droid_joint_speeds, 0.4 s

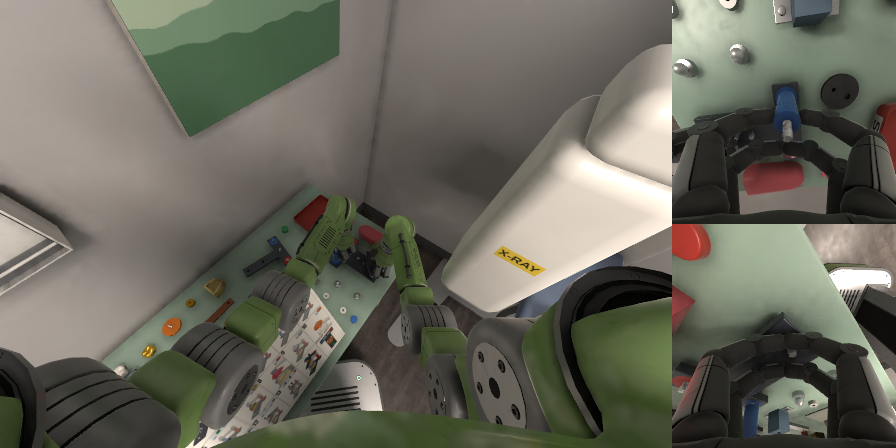R joints 8 -2 30 55 47 -109 -157, 463 -194 818, -8 23 -97, -100 -6 6, 0, tips 18 -5 127, 18 6 128, -18 6 129, -18 -5 130. L joints -31 27 16 42 149 102 35, 524 -76 874, 0 -1 -100, 81 59 -1, 20, tips 19 20 131, 18 -15 130, -18 -7 127, -18 6 127. Torso joints 847. Base. Head -7 56. Camera 102 -9 1683, 56 -7 -83, -12 -99 0

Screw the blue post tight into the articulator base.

[0.00, 0.00, 0.00, 0.00, 0.00, 0.00, 0.00, 1.00, 0.000, 0.000, 0.000, 0.000, 0.000, 0.000, 0.000, 0.000, 0.000, 0.000, 0.000, 0.000, -0.04, -0.22, 0.25, 0.01, -0.03, 0.06, -2.02, 0.97, 0.000, -0.004, -0.001, 0.000, 0.006, -0.003, 0.000, 0.003, -0.001, 0.000, -0.004, -0.001, 0.000, 0.000, 0.000, 0.000, 0.00, 0.00]
